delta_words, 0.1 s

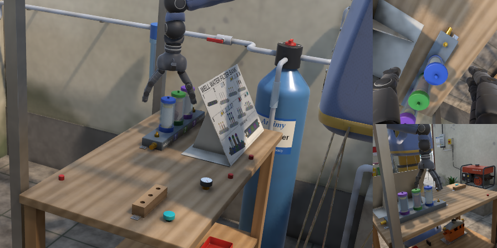R -13 629 1961, -1 100 1, -100 -1 -4, 152, tips 0 -93 176, 15 90 178, -15 90 179. Base. Camera 798, 3 35 94, 100 -8 0

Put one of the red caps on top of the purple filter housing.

R left 2 up 14 near 8 ccw 1 close 2t500509500i500492500m500492499
